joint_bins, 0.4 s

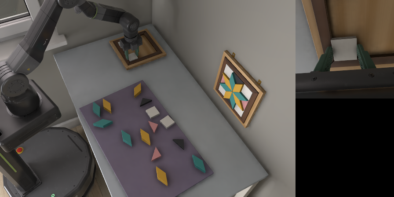R joints 3 58 67 0 55 -77, 661 -92 34, 0 0 -100, 96 -27 0, 48. Torso joints 433. Base. Camera -61 -997 1169, 41 44 -80, 73 -68 0

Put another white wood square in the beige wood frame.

128 128 128 128 127 128 147 128 128 128 128
